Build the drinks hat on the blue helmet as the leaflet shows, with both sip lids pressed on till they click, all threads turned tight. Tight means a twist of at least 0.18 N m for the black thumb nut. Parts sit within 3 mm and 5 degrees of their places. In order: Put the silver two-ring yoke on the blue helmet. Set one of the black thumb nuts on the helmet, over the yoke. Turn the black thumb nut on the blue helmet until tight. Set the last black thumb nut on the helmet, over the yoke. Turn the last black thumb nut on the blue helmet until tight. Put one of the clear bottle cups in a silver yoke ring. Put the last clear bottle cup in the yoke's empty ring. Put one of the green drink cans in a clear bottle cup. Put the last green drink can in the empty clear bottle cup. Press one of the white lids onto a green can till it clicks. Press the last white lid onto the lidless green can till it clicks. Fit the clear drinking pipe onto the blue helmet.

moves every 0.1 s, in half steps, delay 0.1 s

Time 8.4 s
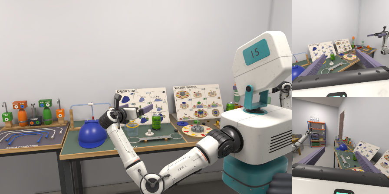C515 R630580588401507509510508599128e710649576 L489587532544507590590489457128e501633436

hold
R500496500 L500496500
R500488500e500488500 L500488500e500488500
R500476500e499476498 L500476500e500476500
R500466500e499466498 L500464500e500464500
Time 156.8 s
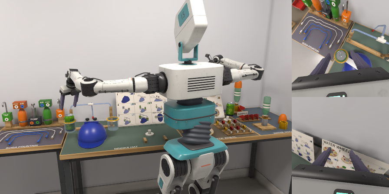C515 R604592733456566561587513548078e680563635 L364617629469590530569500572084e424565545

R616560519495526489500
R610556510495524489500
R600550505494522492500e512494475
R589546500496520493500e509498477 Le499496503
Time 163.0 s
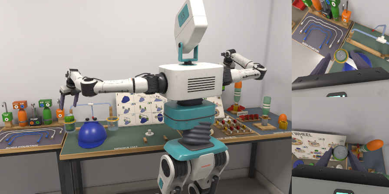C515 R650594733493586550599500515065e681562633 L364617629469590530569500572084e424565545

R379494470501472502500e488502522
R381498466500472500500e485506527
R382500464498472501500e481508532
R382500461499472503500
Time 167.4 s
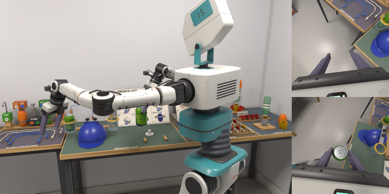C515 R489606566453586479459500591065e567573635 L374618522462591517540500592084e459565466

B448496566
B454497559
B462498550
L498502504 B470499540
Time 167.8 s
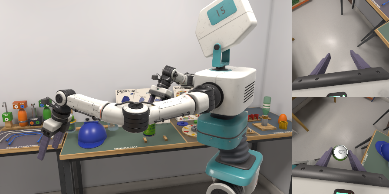C515 R501606531458586470441500581065e563573614 L397617465459591509521499598084e492565427

R499500506 L499502506 B479500528
L499500506 B489500514
R498498504 L497500507 B500500507
B511500512
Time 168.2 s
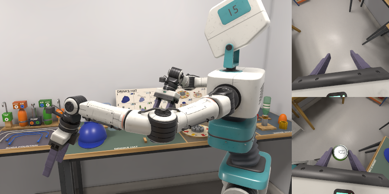C515 R508606517461586467434500575065e562573605 L410617441458591506512499599084e508565412

B522501525
R499500498 L498504494 B533501539
B542502551
L499502498 B550503561
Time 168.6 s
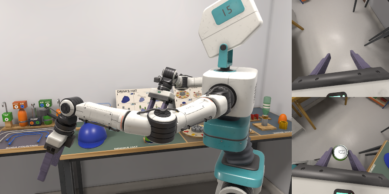C515 R500606514464586464429500571065e548573606 L408617432458591502505500600084e507565409

R499498498 B556504568
L501502497 B560504572
B561504573
L502500499 B560504572
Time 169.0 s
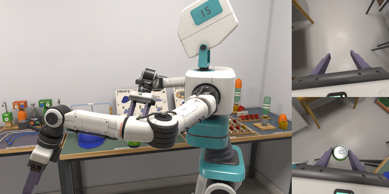C515 R479606502472586457416500555065e508573601 L405617403458591494485500599084e508565401

B556504569
B551503563
B545502555
L501498502 B536502544
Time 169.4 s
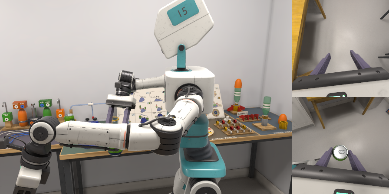C515 R460606485482586452407500536065e467573588 L409618373461591485464500593084e510565392

R501498502 L499498503 B526501531
B515500518
R502496503 L499496503 B505500505
B501500494
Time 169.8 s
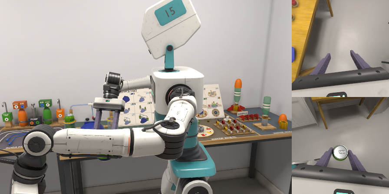C515 R452606475487586451403500526065e449573579 L412618359462591481455500589084e511565388

B502500486
B506500480
B509500473
R499498503 L497502502 B511500465
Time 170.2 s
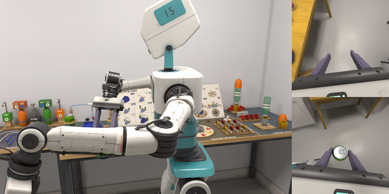C515 R449606479485586451405500530065e450573582 L405617364462591483458500591084e505565390

R499498503 L498500504 B512499459
R499498503 B514499453
L498498501 B516499446
B518499440
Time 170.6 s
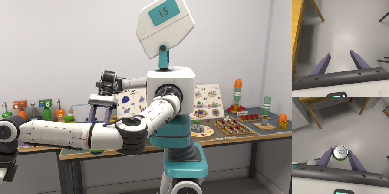C515 R439606491479586453409500541065e452573594 L381617382460591487470500595084e483565395

L498500501 B519499436
B520499432
R501498502 L501500502 B521499428
B522498424
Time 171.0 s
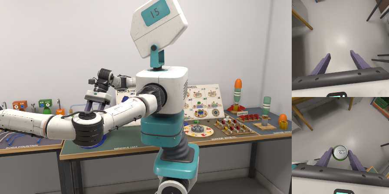C515 R426606512470586458419500558065e459573610 L348617416458591496489500599084e450565410

B523498421
B524498419
L500498500 B524498418
B524498418
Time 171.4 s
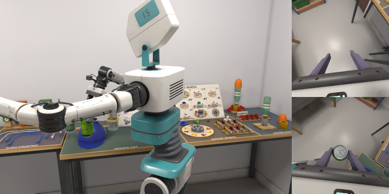C515 R417606541461586466435500576065e472573628 L318618467458591506513500599084e416565436

B524498418
B524499418
B524499419
B523498421
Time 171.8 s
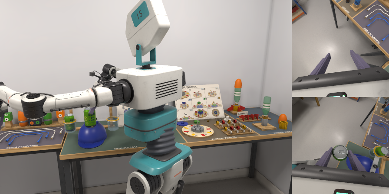C515 R414606573454586477456500590065e490573643 L300617525461591516537500593084e387565471

B522498424
B521498428
B520499432
B519499436
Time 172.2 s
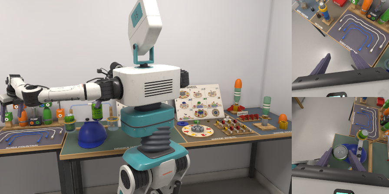C515 R419606602450586489478500598065e509573652 L297617582466591524558500582084e369565509

B517499441
B515499447
L501498497 B514500453
R499498498 B512500459
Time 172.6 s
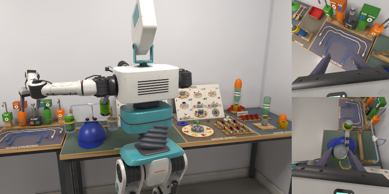C515 R428606623449586498496500600065e526573656 L304617626471591530572500570084e362565541

B510500465
L501500497 B508499472
B506500480
B504500488
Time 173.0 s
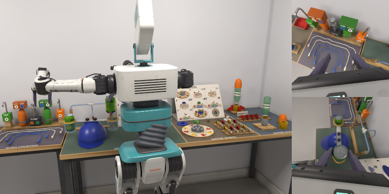C515 R435606635449586504507500600065e536573657 L312617652474591533579500561084e360565561

R498498497 L498500497 B502500495
hold
hold
hold
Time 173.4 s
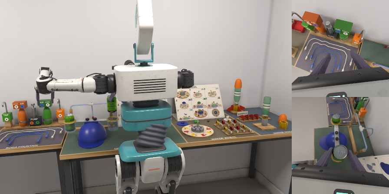C515 R436606637449586505510500600065e537573657 L314617656475591534580500560084e360565564

hold
R524510496
R547520490
R555524489
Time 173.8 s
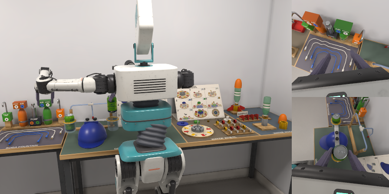C515 R438607637449586505509500600065e539573658 L314618656475591534580500560084e360565564

R548520489497498499500
R529514493
hold
hold
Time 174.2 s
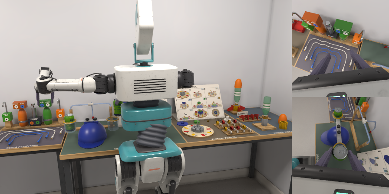C515 R447611635449586503509501600065e548578658 L314617656475591534580500560084e360565564

hold
hold
R478500503
R457506505503500501500
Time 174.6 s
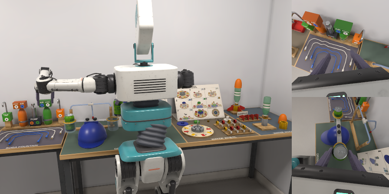C515 R447612635449586503509501600065e548577658 L314617656475591534580500560084e360565564

R450518505
R455528504
R473544503
R491554501
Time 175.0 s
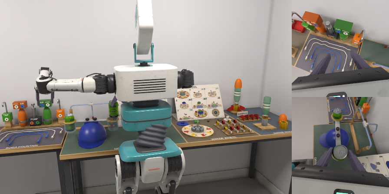C515 R438616636449586504509500600065e540578657 L314617656475591534580500560084e360565564

R500558500
R500556500
R500546500
R502534499
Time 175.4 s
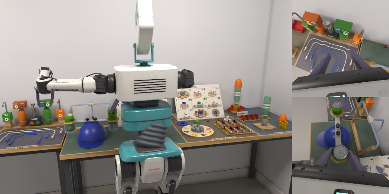C515 R436628636449586504509500600065e541585655 L314617656475591534580500560084e360565564

R502518499
hold
hold
hold
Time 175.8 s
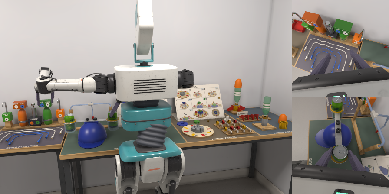C515 R436633636449586504509500600065e541588655 L314617656475591534580500560084e360565564

hold
R500504500
R500510500
R502512499
R502508499
hold
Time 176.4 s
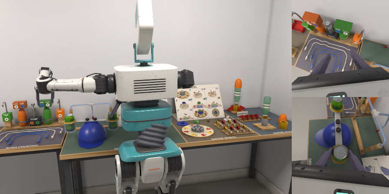C515 R436635636449586504509500600065e542589654 L314617656475591534580500560084e360565564

R500502500500500500519
hold
hold
hold
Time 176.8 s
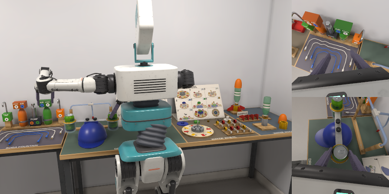C515 R436636636449586504509500600077e542589654 L314617656475591534580500560084e360565564

hold
hold
R500472500
R501444502
R505434504500502500500
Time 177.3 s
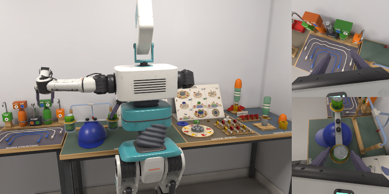C515 R436634636449586504509500600084e542588655 L314617656475591534580500560084e360565564

R514442510500504500460
R536460529500512500500
R561482551500520500500
R583498567500526500500
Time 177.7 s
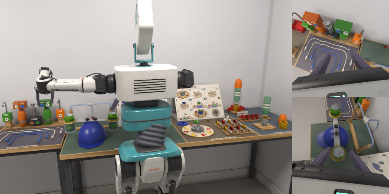C515 R440622639449586507513500599084e544582657 L314617656475591534580500560084e360565564

R595504574500530500500
R599510573499532498500
R600512570499534498500
R602514569500532500500
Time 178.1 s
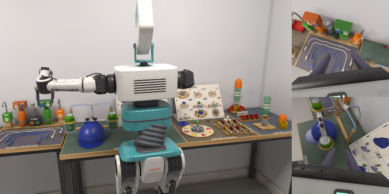C515 R460622654451586517534500594044e564583657 L314617656475591534580500560084e360565564

R605516567500532500500
R606516564499532498500
R606516561501532497500
R608516560502534499500
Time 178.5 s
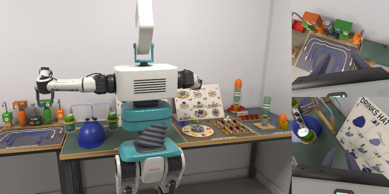C515 R483625669457586528556501583044e585584650 L314617656475591534580500560084e360565564

R609518559500534500500e581484453
R610518556500532500500
R611518554499532498500
R613520550501534497500
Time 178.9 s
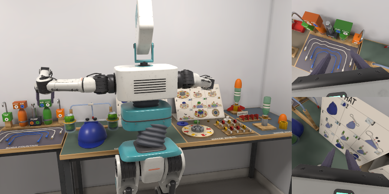C515 R507629682465586538575501566044e603581640 L314617656475591534580500560084e360565564

R615520546502534499500
R617518545500534500500
R615518543500534500500
R616520540500532500500
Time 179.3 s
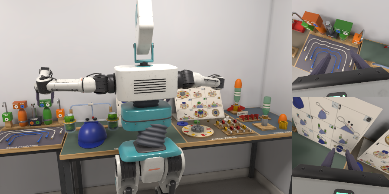C515 R532633692477586546589501545044e616577628 L314617656475591534580500560084e360565564

R618520536501532497500
R619520534501534497500
R619520531500534500500
R620520528500534500500
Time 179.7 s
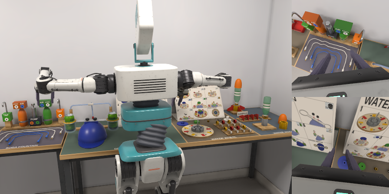C515 R558638700489586550598500521044e623573618 L314617656475591534580500560084e360565564

R620520525500534500500
R621522522502532499500
R623520521502532499500
R622520517499532498500
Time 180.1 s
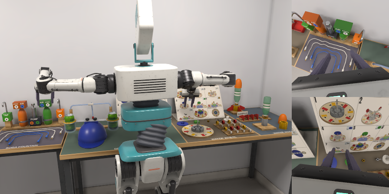C515 R585642706502586551600501496044e626569611 L314617656475591534580500560084e360565564

R623520514499534498500
R622520512500534500500
R622520510502532499500
R623520507502532499500
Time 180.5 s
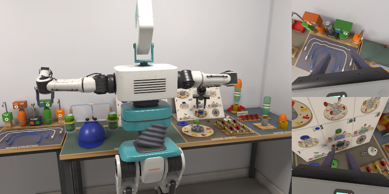C515 R612647709514586549596501471044e627568608 L314617656475591534580500560084e360565564

R622520503500532500500
R621520501499532498500
R621520498499532498500
R619520498502530499500e492514520
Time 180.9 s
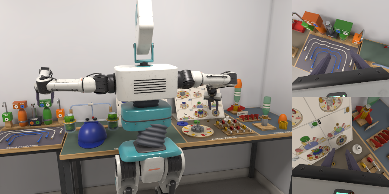C515 R639651710526586544586500449044e627569609 L314617656475591534580500560084e360565564

R610518496502528499500e489512527
R589514496501522497500
R563508497501516497500
R532504498500510500500
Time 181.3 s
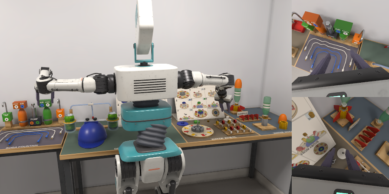C515 R663655709535586538574500432044e624572614 L314617656475591534580500560084e360565564

R510502501
hold
R500500500
hold
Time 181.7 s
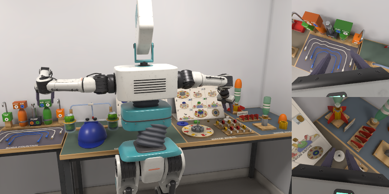C515 R667656709536586536570500429044e623574616 L314617656475591534580500560084e360565564

hold
hold
R495518496
R492538491
R492550496
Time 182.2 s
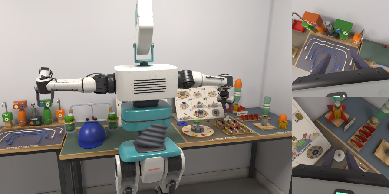C515 R666659708536586536570500429044e623574616 L314617656475591534580500560084e360565564

R496552498
R499542498
R502528499501500497500
R500514500
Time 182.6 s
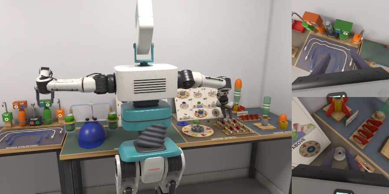C515 R666668708536586536570500429044e622578618 L314617656475591534580500560084e360565564

hold
hold
R500500500498500501460
R500500500500500500460
R498500501500500500460
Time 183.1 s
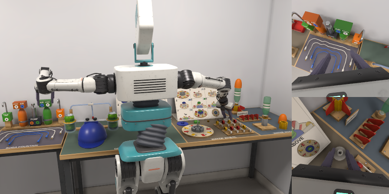C515 R666670707537586536570499429044e621579618 L314617656475591534580500560084e360565564

R500500500500500500464
hold
hold
hold
hold
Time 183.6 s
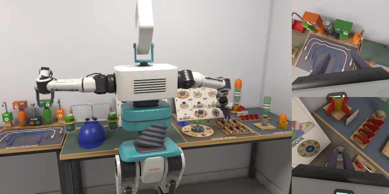C515 R666670708537586536570500429020e621579618 L314617656475591534580500560084e360565564

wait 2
R500474500
R494446502500498500500
R476420507500494500500
R451410513500488500500
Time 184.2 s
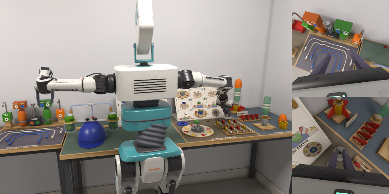C515 R664662708537585537571500430020e623576616 L314617656475591534580500560084e360565564

R427414520498482501500
R407426523498476501500
R396438524500472500500
R387446522501472502500
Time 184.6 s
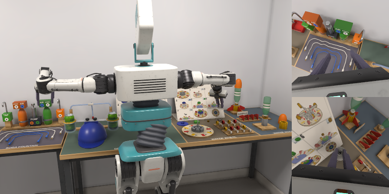C515 R647644712531586542581499442020e626569611 L314617656475591534580500560084e360565564

R384452520499470503500
R381458517498468501500
R379464514500468500500
R378466512500468500500
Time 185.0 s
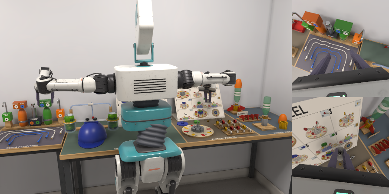C515 R622634716520586548592499462020e626568611 L314617656475591534580500560084e360565564

R376468509501468502500
R374472502499466503500
R375476497498466501500
R375478493500466500500e484506530
